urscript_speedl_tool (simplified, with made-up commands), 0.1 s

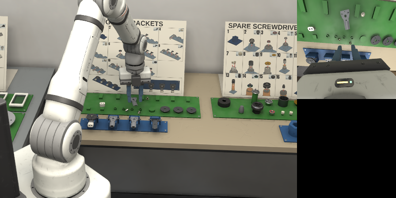R -30 959 1569, 0 100 0, 99 0 14, 30. Base. Camera 1024, 1 52 85, 100 -2 0

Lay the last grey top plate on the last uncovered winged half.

speedl(in_tool([0.117, 0.019, 0.037, 0.01, 0.10, -0.16]), a=5)
rq_move(185)
set_base([0.000, 0.000, 0.00])
